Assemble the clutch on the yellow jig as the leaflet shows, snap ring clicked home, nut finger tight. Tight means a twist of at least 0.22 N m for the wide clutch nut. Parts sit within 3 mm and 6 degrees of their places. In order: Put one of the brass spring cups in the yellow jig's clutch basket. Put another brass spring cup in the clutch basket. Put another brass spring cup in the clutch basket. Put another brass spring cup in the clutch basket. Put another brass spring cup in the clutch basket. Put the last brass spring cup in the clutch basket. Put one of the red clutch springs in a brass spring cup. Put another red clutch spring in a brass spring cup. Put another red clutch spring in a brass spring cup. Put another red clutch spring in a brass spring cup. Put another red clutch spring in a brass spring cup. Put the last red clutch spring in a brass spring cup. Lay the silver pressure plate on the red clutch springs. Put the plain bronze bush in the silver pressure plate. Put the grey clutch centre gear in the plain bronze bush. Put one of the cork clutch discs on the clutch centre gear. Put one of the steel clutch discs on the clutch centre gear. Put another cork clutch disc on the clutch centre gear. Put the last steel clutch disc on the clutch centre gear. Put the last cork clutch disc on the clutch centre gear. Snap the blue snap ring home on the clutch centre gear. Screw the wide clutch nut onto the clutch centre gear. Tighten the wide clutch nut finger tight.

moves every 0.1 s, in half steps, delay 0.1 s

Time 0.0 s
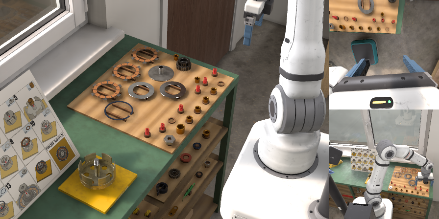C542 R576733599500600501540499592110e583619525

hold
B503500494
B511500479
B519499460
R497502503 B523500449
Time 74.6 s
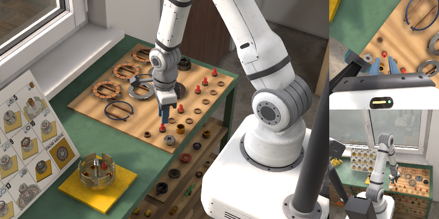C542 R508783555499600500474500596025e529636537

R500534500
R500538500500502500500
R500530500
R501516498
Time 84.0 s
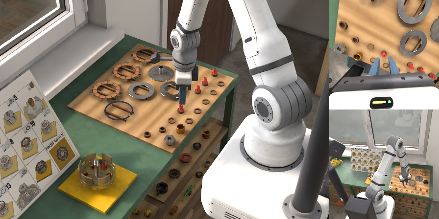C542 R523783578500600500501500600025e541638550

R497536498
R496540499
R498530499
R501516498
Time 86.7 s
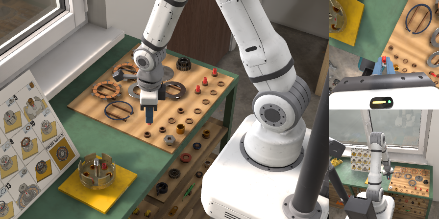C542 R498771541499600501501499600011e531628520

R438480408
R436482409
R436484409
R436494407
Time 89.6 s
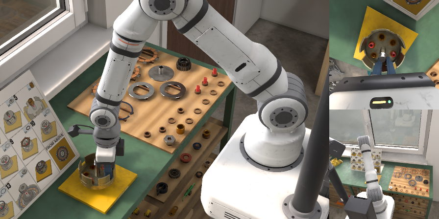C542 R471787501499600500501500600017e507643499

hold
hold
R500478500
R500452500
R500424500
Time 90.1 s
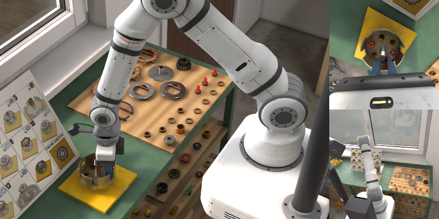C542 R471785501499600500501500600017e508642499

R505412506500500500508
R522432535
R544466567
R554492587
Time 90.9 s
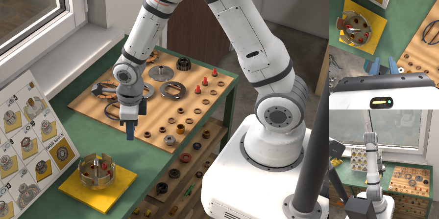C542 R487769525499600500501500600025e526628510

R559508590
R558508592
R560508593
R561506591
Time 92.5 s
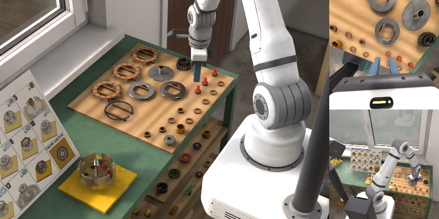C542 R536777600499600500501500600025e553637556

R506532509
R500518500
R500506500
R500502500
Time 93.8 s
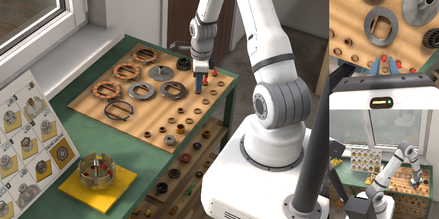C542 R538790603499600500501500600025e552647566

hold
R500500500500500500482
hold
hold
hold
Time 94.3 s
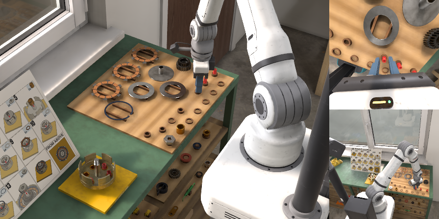C542 R538791603499600500501500600022e551648566

hold
hold
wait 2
R500476500
R496452495
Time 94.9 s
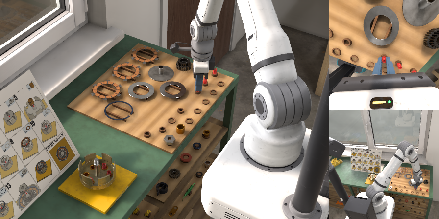C542 R538791603499600500501500600011e552648566

R478442472
R457448446
R439462426
R432476416
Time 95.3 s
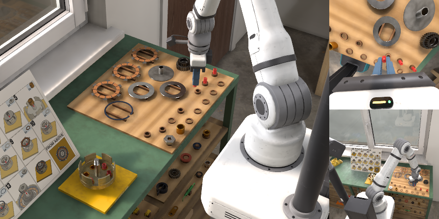C542 R533780597499600500501500600011e551639558

R429482414
R429484414
R430484412
R430484412500500500500
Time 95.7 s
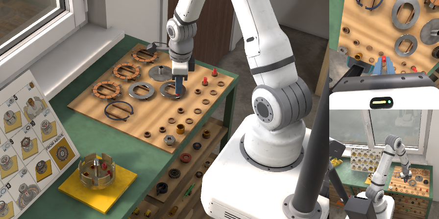C542 R518776579499600500501500600011e542634545

R427484412
R427484412
R429484414
R430484412
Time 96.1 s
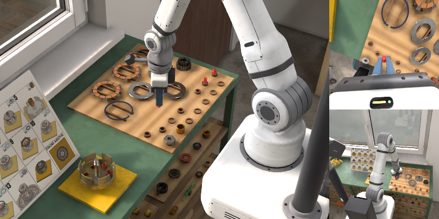C542 R503772560500600501501499600011e534631532

R428484411
R427484412
R426484414
R429484414
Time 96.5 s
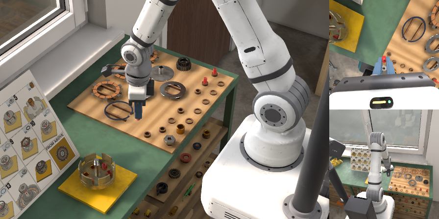C542 R488769541499600501501499600011e528629520

R427486412
R427488412
R427490412
R427492412
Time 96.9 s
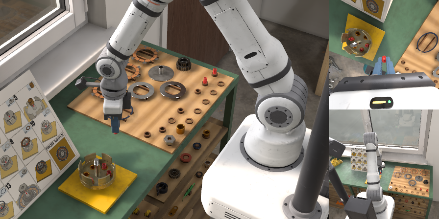C542 R473766523499600501501499600011e523630509

R427498412
R431508418
R454540444
R481566475
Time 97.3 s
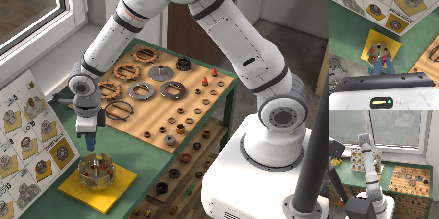C542 R458765504499600500501500600011e515634499

R495564497
R499544502
R500520500
hold
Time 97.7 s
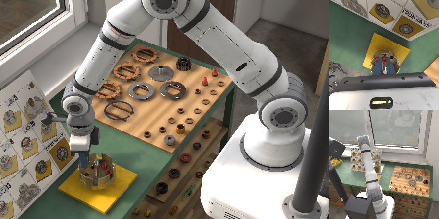C542 R455777501499600500501500600011e507642498

R502500501
hold
R500502500
R501512498
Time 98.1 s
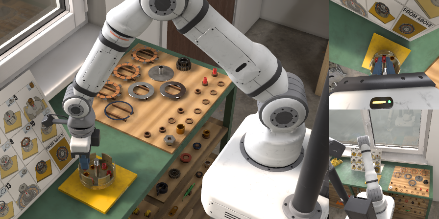C542 R455778501499600500501500600011e507642498

R501524498
R502524501
R502518501
R502512501
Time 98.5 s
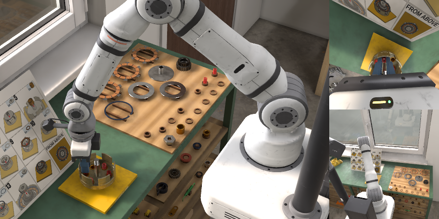C542 R455781501499600500501500600011e504645498

R500510500
R500506500
hold
hold
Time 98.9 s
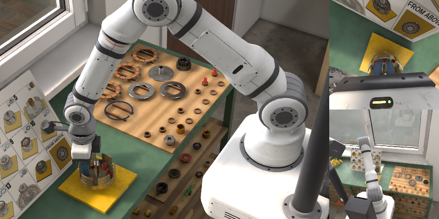C542 R455784501499600500501500600011e503646498

hold
R500508500
R500516500501500498514
R500514500501500498506
hold
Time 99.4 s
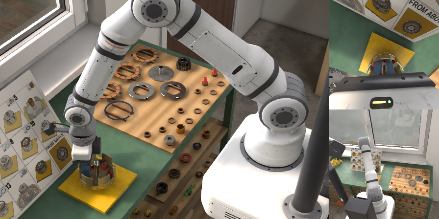C542 R455786501499600500501500600012e502648498

hold
hold
hold
R500478500
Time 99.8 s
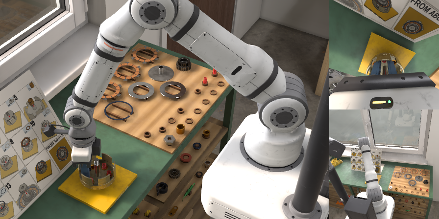C542 R455787501500600500501500600017e502648498

R500454500
R500424500
R504412505500500500508
R526432533500508500500
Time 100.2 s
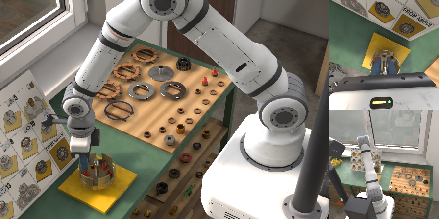C542 R455778501500600500501500600017e507642498

R550466562500516500500
R562492580500522500500
R565502585500522500500
R568504584500522500500
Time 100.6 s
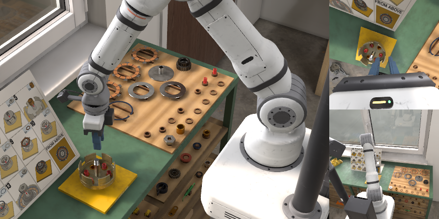C542 R465769515499600500513500599025e517634504

R568504584500522500500
R568504584501524498500
R565506585501524498500
R565506585500522500500
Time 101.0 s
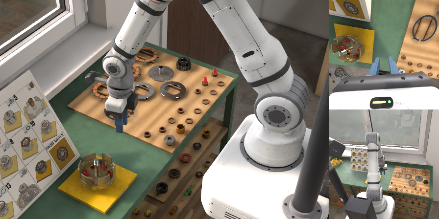C542 R480770533499600500530500595025e523631514

R565504585500522500500
R568504584501522498500
R567506583501522498500
R567506583501522498500
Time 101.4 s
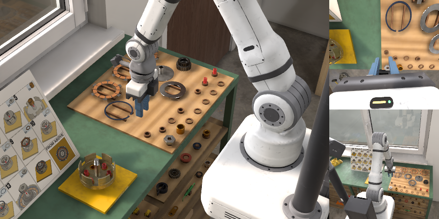C542 R494771551499600500545501589025e530630525

R567506586501522498500
R567506586502524501500
R565506585502524501500
R565504585501522498500
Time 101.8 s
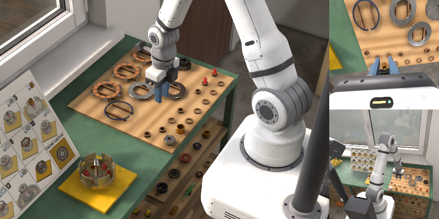C542 R509772569498600500560501580025e537631536

R565504585501522498500
R567506586501522498500
R567506586501522498500
R566506587500522500500
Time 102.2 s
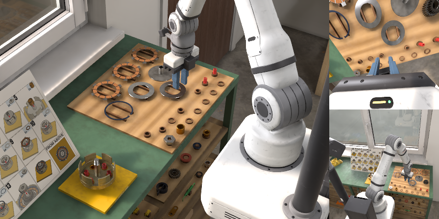C542 R523773587499600500572501569025e545633547

R565506585500522500500
R565506585501524498500
R564508583501522498500
R554520569501518498500
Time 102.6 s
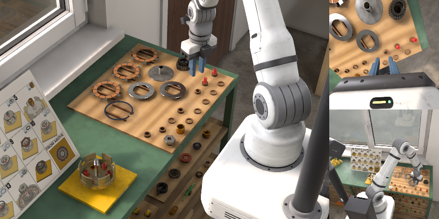C542 R537774605499600500583501556025e554638557

R541534550500514500500
R521536527
R506530509
R500518500
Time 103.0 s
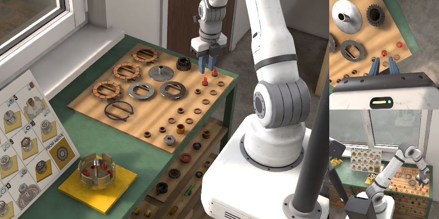C542 R544780614499600499587501549025e558644565

R498508499
hold
hold
hold
R501518498
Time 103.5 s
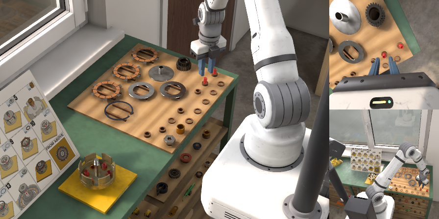C542 R544783614499600500587501549025e558646567

R501534498
R500538500
R500530500
R500516500
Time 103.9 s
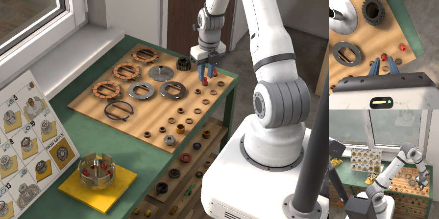C542 R544789614499600500587501549025e557649570

R500506500
hold
R501500498500500500482
hold
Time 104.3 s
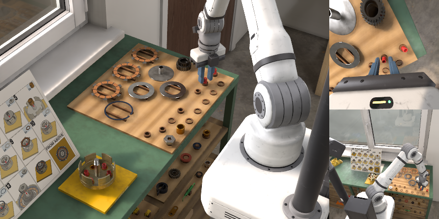C542 R544791614499600500587501549025e557651571

hold
hold
hold
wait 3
R500476500
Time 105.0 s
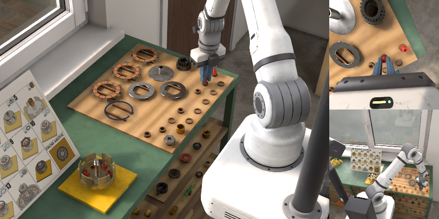C542 R544791614499600500587501549011e557651571

R496454495
R481442472
R464448443
R450462421501500498500
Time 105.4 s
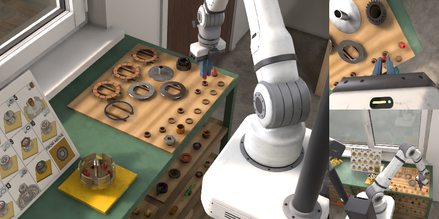C542 R543783612499600500587501549011e557645566

R444476410
R439484406
R439486406
R439486406
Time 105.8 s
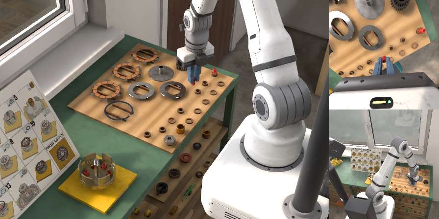C542 R531777593500600501587500549011e550636553

R440486404
R440486404
R439484406
R440484407
